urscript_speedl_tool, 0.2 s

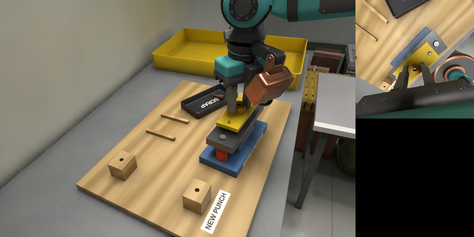R 119 338 488, 0 100 0, 91 0 42, 30. Camera 480, -4 60 80, 100 6 0

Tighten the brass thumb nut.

speedl(in_tool([0.000, 0.000, 0.000, 0.00, 0.00, 1.97]), a=5)
rq_move(196)
